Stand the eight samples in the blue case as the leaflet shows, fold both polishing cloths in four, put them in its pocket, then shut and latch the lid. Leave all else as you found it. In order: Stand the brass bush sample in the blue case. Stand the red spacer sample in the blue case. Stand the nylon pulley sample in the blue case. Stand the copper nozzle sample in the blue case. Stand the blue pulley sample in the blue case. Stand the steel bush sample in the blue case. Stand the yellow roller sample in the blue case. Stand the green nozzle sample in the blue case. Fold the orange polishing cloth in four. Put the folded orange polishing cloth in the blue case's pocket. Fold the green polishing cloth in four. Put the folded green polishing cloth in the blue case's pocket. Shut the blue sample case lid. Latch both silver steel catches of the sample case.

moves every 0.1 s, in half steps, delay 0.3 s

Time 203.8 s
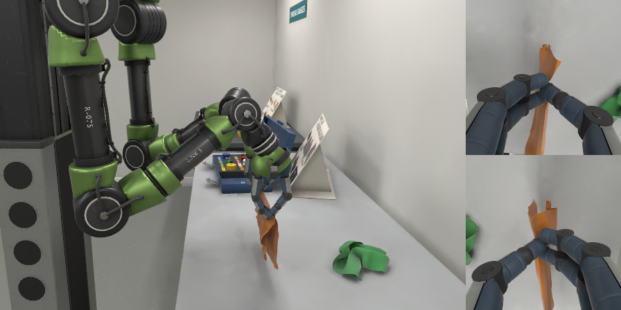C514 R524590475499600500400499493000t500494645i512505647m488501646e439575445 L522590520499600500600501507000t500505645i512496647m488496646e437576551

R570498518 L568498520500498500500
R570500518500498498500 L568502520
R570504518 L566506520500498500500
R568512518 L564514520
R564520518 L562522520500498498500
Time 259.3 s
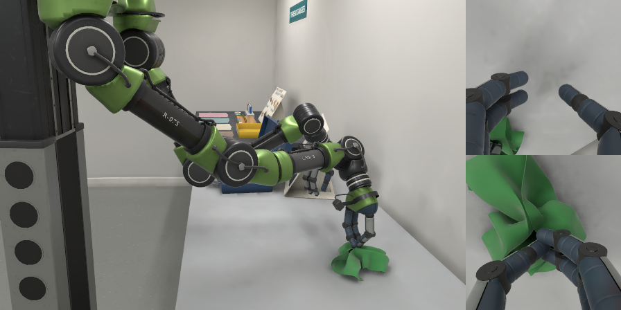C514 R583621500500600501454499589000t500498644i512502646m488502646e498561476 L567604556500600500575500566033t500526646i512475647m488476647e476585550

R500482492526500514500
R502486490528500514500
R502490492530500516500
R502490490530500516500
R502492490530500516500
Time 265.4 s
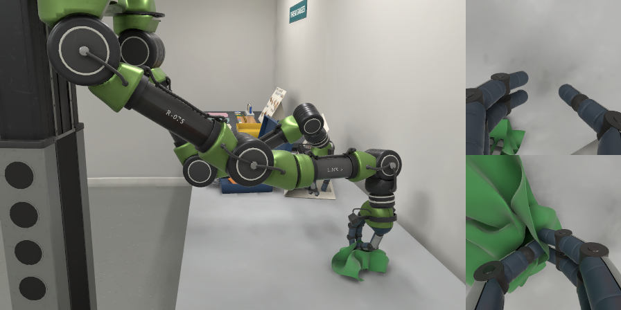C514 R583622501477587544460451577000t500495645i512503647m488503648e505557465 L567604556500600500575500566033t500526646i512475647m488476647e476585550

R474448492484486490500
R472448486482482488500
R466452480480478486500
R464456476480474486500
R462460472480474486500
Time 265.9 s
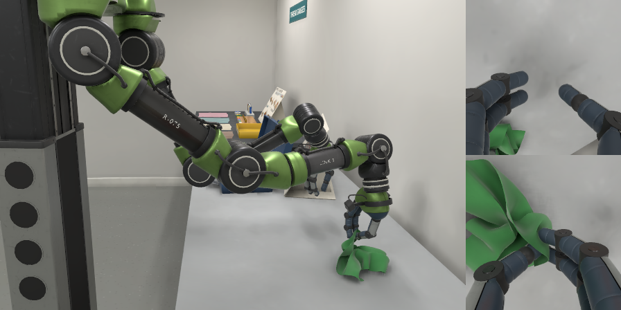C514 R579614500480592534452461578000t500496645i512503647m488503648e499563466 L567604556500600500575501566033t500526646i512475647m488476647e476585550

R460464470482472486500
R458468468482472484500i500483491
R458472464482472484500
R458478464484474486500
R456482462488476488500
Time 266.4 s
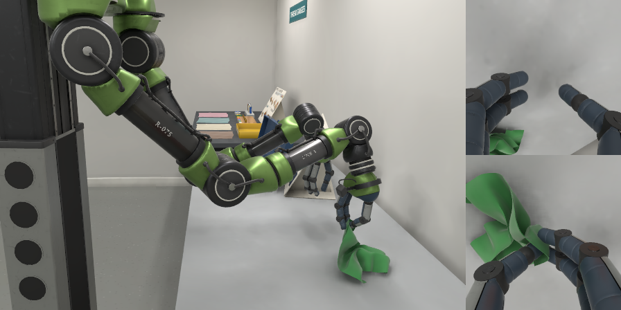C514 R572606495485597518435477573000t500496645i512503647m488503648e491571466 L567604556500600500575501566033t500526646i512475647m488476647e476585550

R456486460492478490500
R456490458492478490500
R456492458492478490500
R456494458492478490500
R458494462494480492500
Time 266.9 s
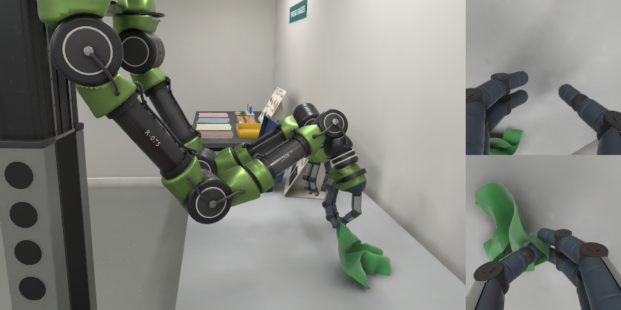C514 R564602487492599507422490562000t500496645i512503647m488503648e481580463 L567604556500600499575501566033t500526646i512475647m488476647e476585550

R462496466494482492500
R470496474496488494500
R480498482496492496500 L498498500
R488498488
hold
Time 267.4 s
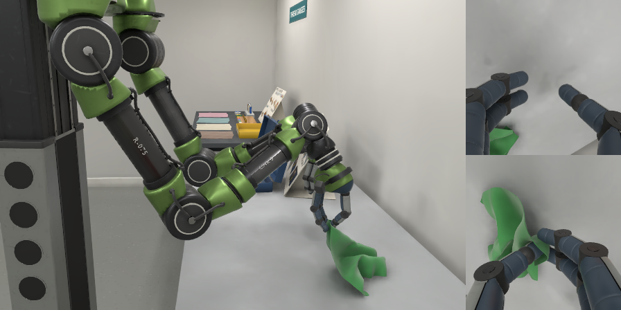C514 R556601480498600502414498550000t500496645i512502647m488503648e471586458 L567604556500600500575500566033t500526646i512475647m488476647e476585550

R496500498500498500500
hold
R498498500
hold
hold
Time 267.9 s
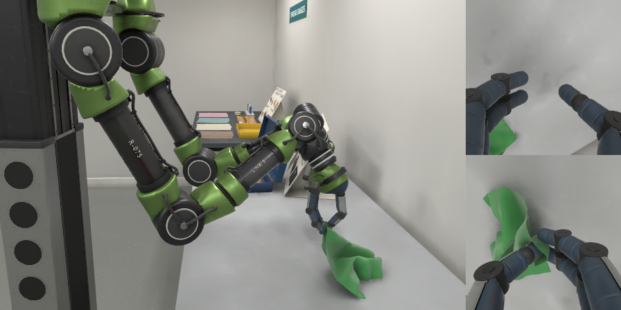C514 R555601478499600500412499548000t500496645i512502646m488503648e469587457 L567604556500600500575500566033t500526646i512475647m488476647e476585550

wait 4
R500500496 L498500492502502500500t500499500i500501500m500501500
R502500494500498500500 L500502484502506500500
R502502488500496500500 L504504468500512500500
R502504484500492498500 L506506454500518500500i500501500
R504506480500490498500 L508510438500524500500
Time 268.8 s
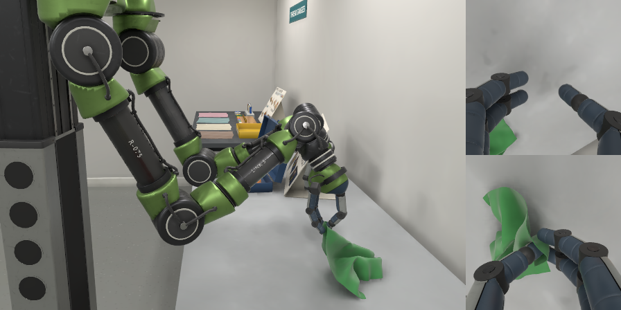C514 R555601478499600500412499548000t500496645i512502646m488503648e469587457 L567604555500600500576500565031t500525645i512476647m488476647e476585549

R506506476500488498500 L510512426500528498500
R506504474500488500500 L512512422500530498500
R506506472500488500500 L512514418500530500500
R506506472500488500500 L512514418500530500500
R506508472500486500500 L512514418500530500500
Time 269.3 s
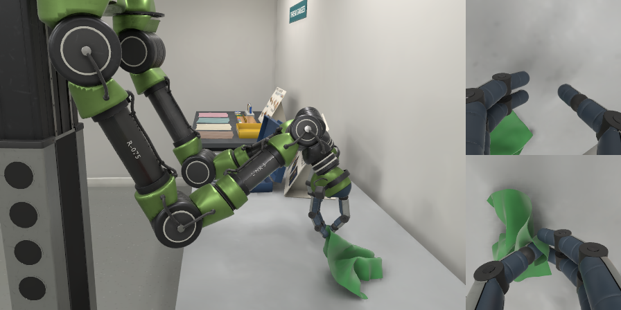C514 R556602474500600500409500542000t500496645i512502646m488503648e469587455 L569606543500600500585500552031t500525645i512477647m488477647e476585546

R506508474500486498500 L512514418500532498500
R506506474500486498500 L512516418500534498500
R504506476500486498500 L510520420500534498500
R506506476500486498500 L508526422498534500500
R506508476500488500500 L506534426498534500500
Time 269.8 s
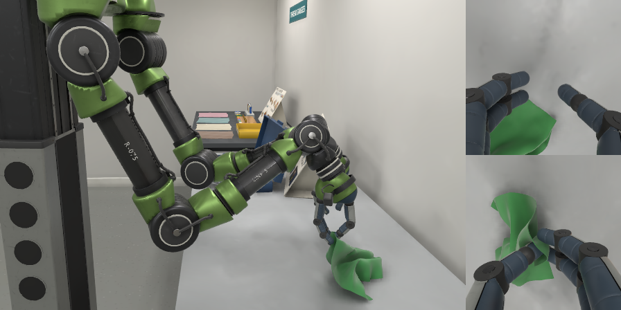C514 R558604469500600500406500533000t500496645i512502646m488503648e467588453 L572609527500600501595500532030t500525645i512477647m488477647e477584541

R508510476 L504542430498536500500
R508512476500494500500 L502546436500536500500
R508512478500494500500 L502548442500534500500
R508512482500492500500 L500552458500524498500
R508510482 L500554472498514498500
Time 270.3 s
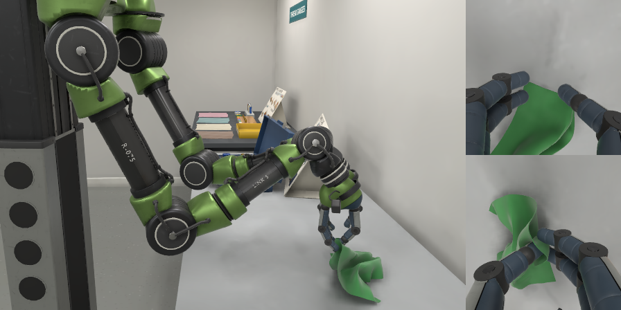C514 R559606464500600500403500526000t500496645i512502646m488503648e467589450 L573616512500600501600500508030t500525645i512477647m488477647e477583537

R506508488 L498546486
R504504492500496498500 L498534494
R502502496
L498508500
hold
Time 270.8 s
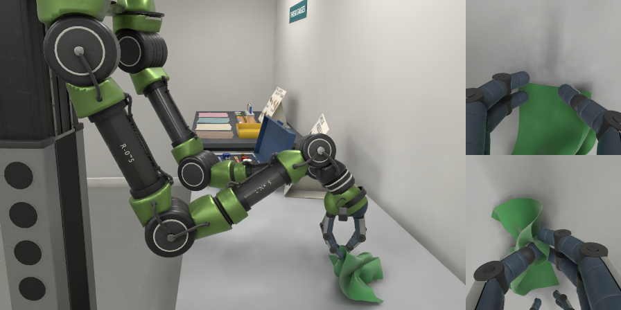C514 R561608460500600500402500522000t500496645i512502646m488503648e467589449 L574627506500600500600500497030t500525645i512477647m488477647e476584536

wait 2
L496500496
L492500488
L486500478
L480500470
L476500466
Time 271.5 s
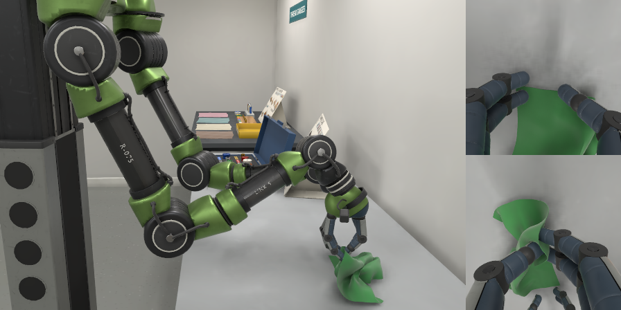C514 R561608460501600500402501522000t500496645i512502646m488503648e467589449 L573627505500600500600500497030t500525645i512477647m488477647e475584536

L476502466
L482506472
L486508480
L492508490
hold
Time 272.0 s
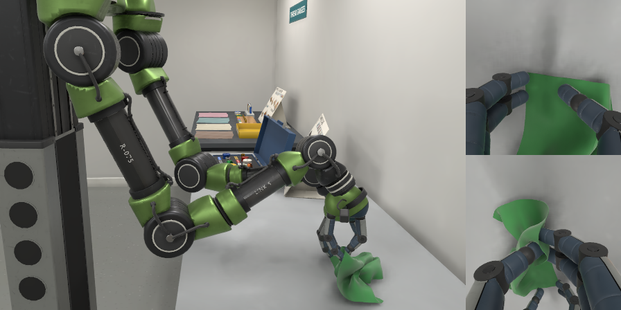C514 R561608460501600500402501522000t500496645i512502646m488503648e467589449 L570628499501600500600499497030t500525645i512477647m488477647e473585534

hold
hold
hold
L498500500
L498504500
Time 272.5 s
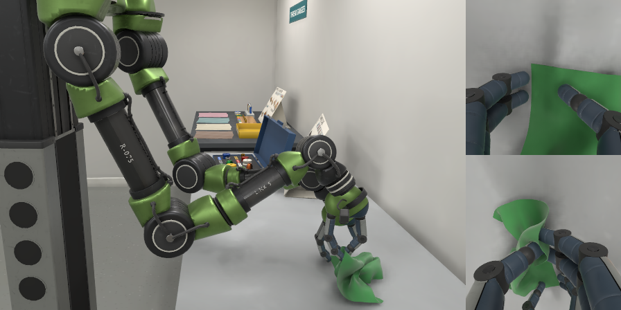C514 R561608460501600500402501522000t500496645i512502646m488503648e467589449 L569629498500600500600500497030t500525645i512477647m488477647e473585534

L498506500
L498506500
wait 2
Lt500496500i500505500m500505500
Lt500495500
Lt500495500i500505500m500506500
L498502502t500495500i500505500m500505500
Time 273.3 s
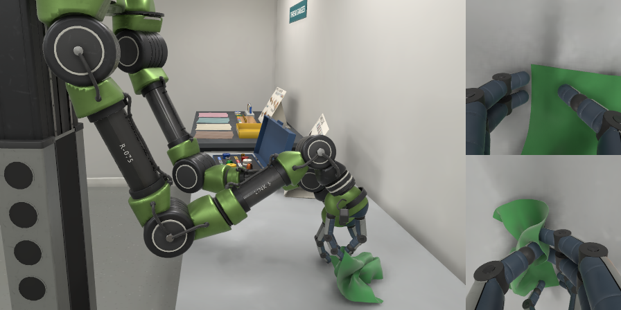C514 R561608460501600500402501522000t500496645i512502646m488503648e467589449 L569630497501600500600500497030t500525645i512477647m488477647e473585534

Lt500495500i500505500m500505500
Lt500495500i500505500m500505500
Lt500495500i500505500m500505500
Lt500496500i500505500m500505500
Lt500496500i500505500m500505500
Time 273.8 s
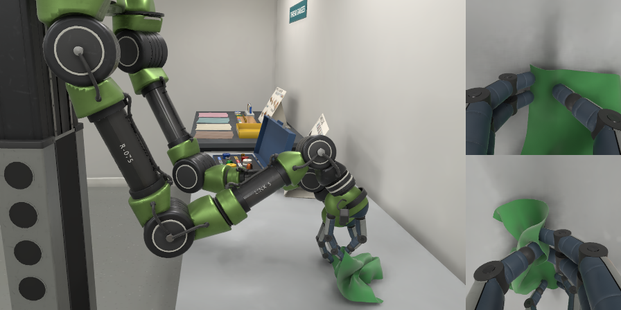C514 R561608460501600500402501522000t500496645i512502646m488503648e467589449 L569630497501600500600499497015t500517645i512484647m488484647e473585534

Lt500496500i500506500m500505500
Lt500495500i500506500m500506500
Lt500496500i500506500m500506500
Lt500496500i500506500m500506500
Lt500495500i500506499m500506499
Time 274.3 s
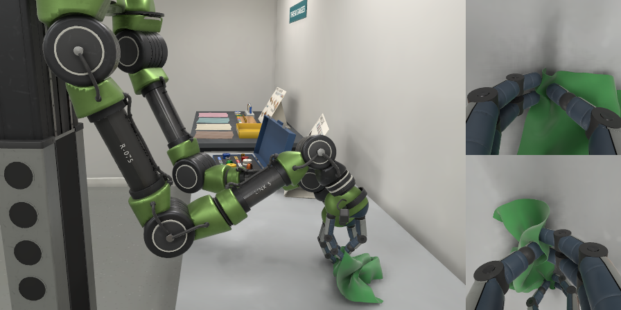C514 R561608460501600500402501522000t500496645i512502646m488503648e467589449 L569630498501600500600499497002t500511645i512491647m488491647e473585534

Lt500499499i500502499m500502499
Lt500490496i500509496m500509496
Lt500482491i500515493m500515493
Lt500477487i500519490m500519490
Lt500478488
hold
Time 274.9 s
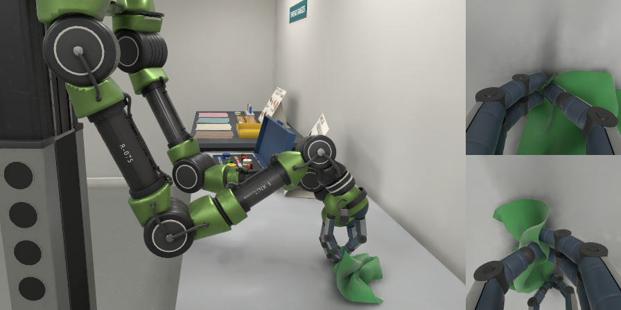C514 R561608460501600500402501522000t500496645i512502646m488503648e467589449 L569630498501600500600499497000t500508645i512495647m488495647e473585534

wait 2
R498496502 L498496502
R500492504500498502500 L498486502500500502500
R504482506500496502500 L498468504m500518491
R508474510500494500500 L500448506
R512466512500492500500 L498432516
R514460516500490500500 L498422526
